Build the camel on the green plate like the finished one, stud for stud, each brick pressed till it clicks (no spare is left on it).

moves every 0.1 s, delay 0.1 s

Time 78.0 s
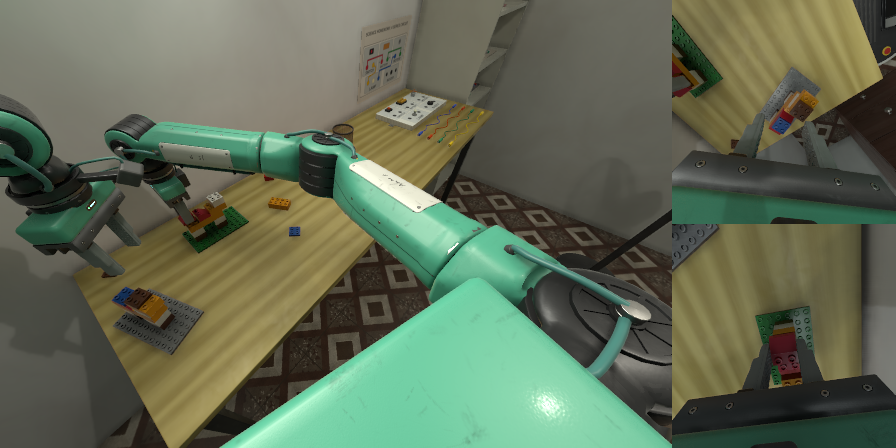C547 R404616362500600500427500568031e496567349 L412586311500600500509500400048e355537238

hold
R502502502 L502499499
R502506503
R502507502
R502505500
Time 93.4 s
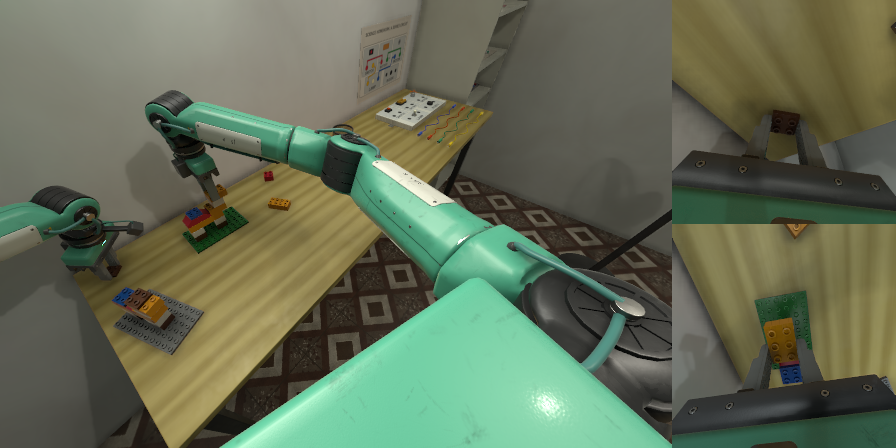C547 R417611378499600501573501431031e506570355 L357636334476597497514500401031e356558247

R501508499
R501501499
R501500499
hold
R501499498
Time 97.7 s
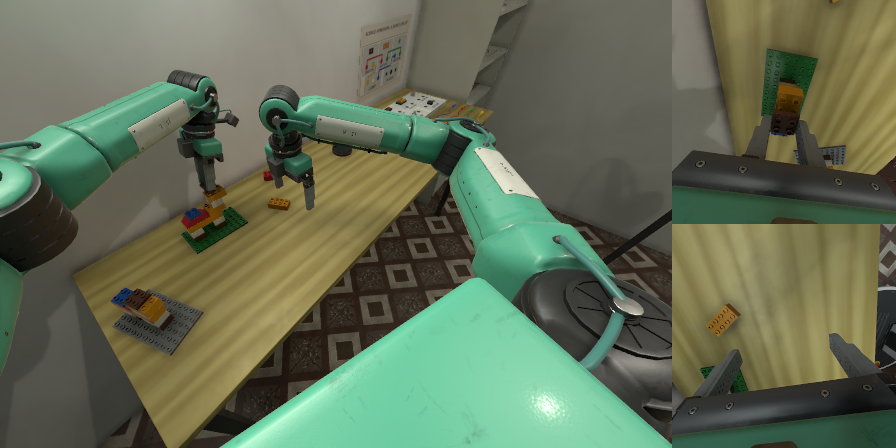C547 R473606372500600500573500431110e564568365 L416602377484597482574500432031e410547294

L500508496
L499509497
L499505498
L499502497
L500500496
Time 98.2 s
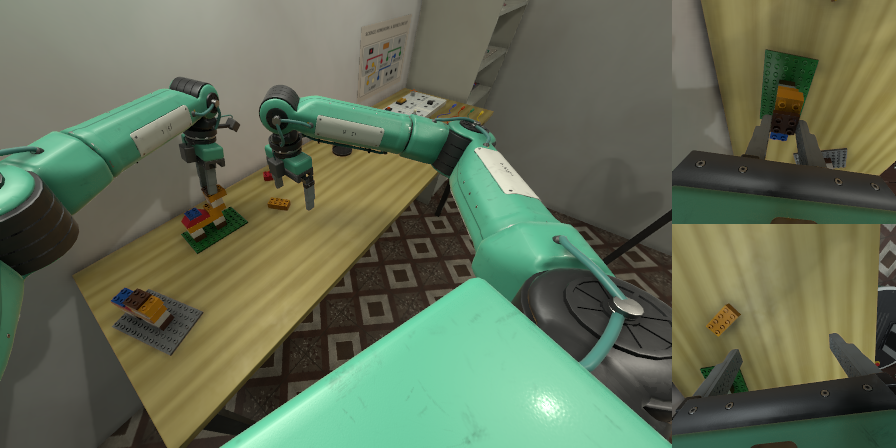C547 R473606372500600500573500431110e564568365 L415605377484597482574500432031e410549294

L500500497
L501501499
L501505498
L500511498
L499514497
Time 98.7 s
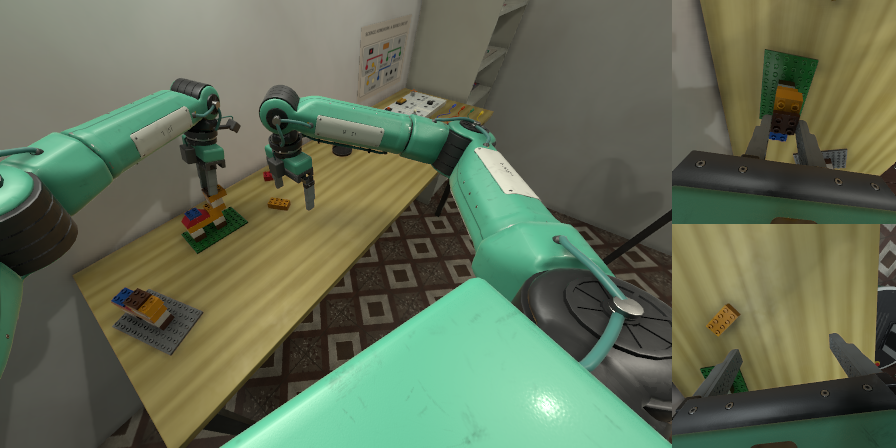C547 R473606372500600500573500431110e564568365 L415605376483597482574501432031e409549294

L498513497
L499507497
L499501498
L500500498
L500499498
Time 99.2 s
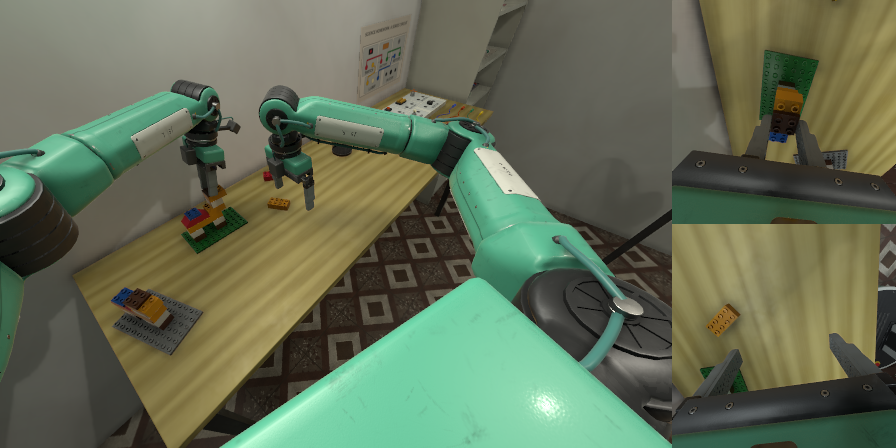C547 R473606372500600500573500431110e563568365 L415606376483597482574500432031e409549294

hold
hold
L500499498500500500517
hold
hold
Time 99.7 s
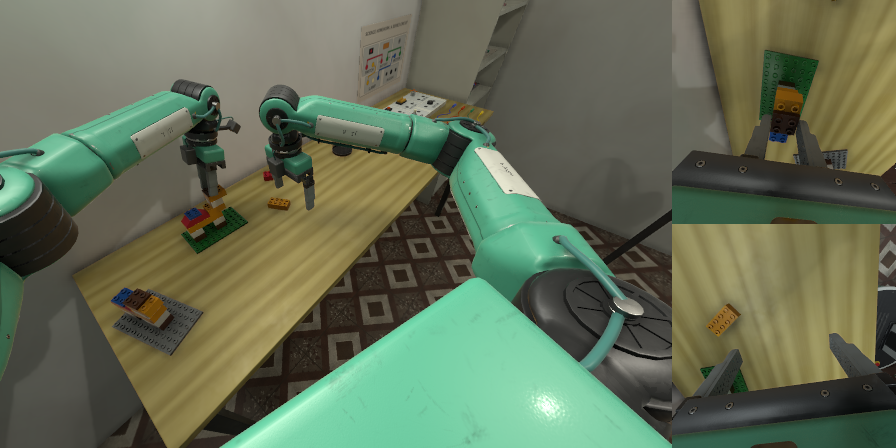C547 R473606372500600500573500431110e564568365 L416606376483597482574500432043e409549294

hold
L499497497500500500521
L498488496
L496477493500500500521
L491467481
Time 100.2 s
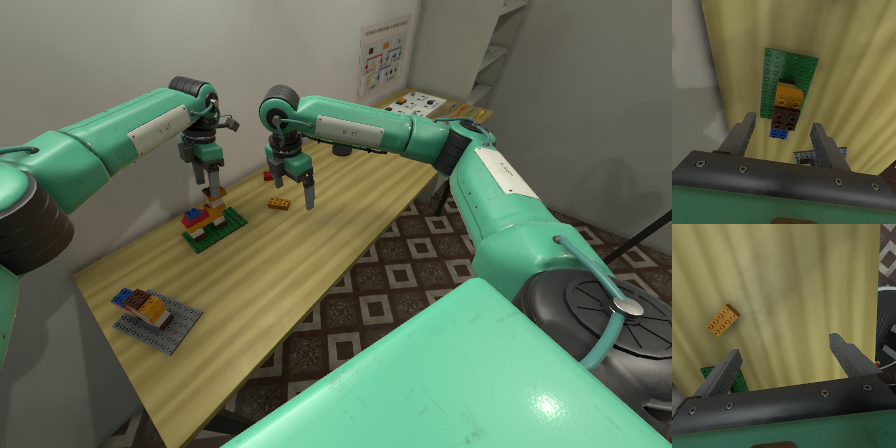C547 R473606372500600500573500431110e564568364 L415603376483597482574500432079e409548293

L484461469500500500522
L478462461
L477466460
L482474468
L488482478e483486483
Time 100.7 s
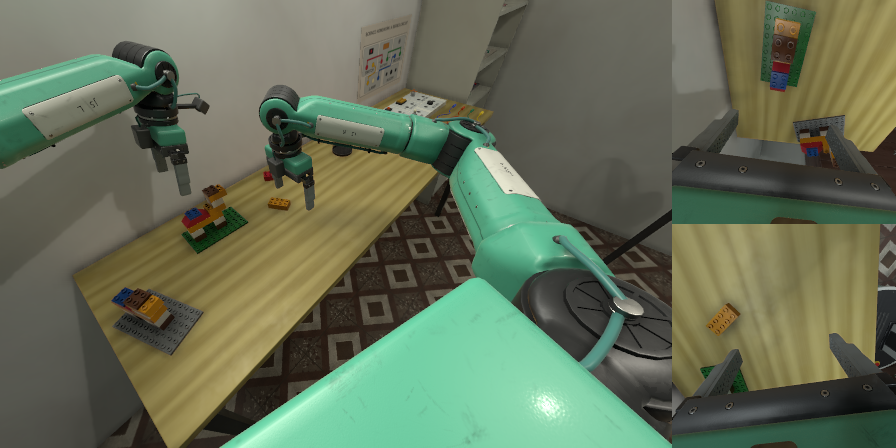C547 R473606372500600500573500431110e564568365 L407585360483597483574501432110e390536282

L494491488e494489492
hold
hold
L500500498
L500499498
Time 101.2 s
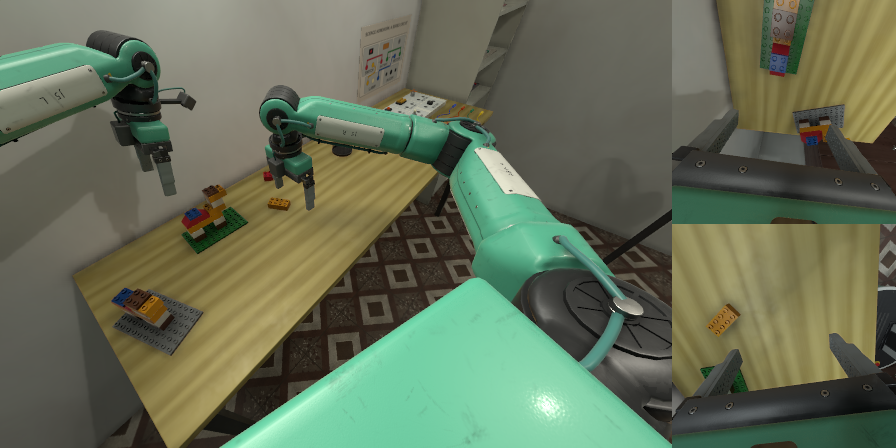C547 R473606372500600500573500431110e564568365 L404582356483597482574500432110e385532277

hold
hold
hold
hold
hold
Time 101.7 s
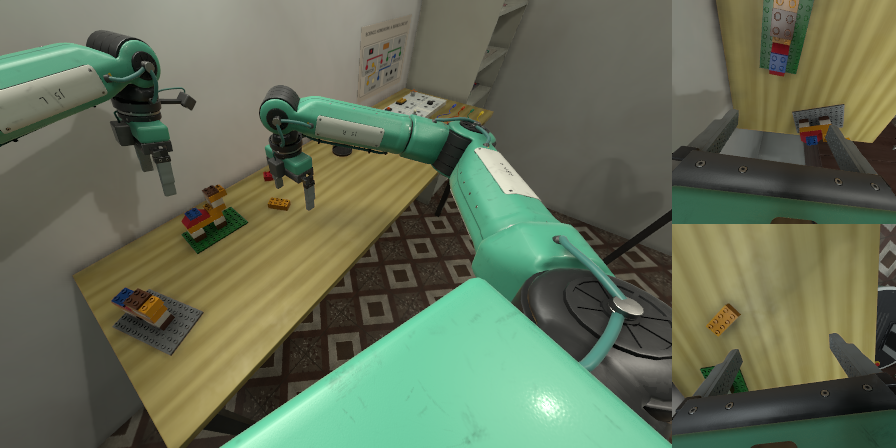C547 R473606372500600500573500431110e564568365 L404582356483597482574500432110e385532277

hold
hold
hold
hold
hold
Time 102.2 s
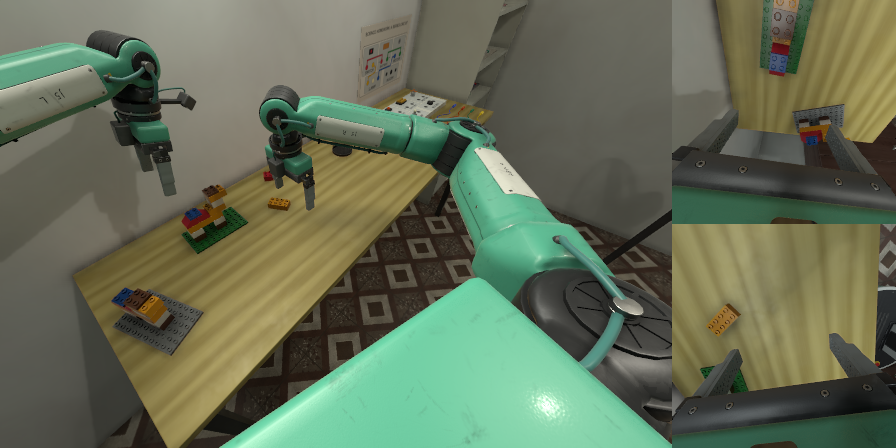C547 R473606372500600500573500431110e564568365 L404582356483597482574500432110e385532277

done
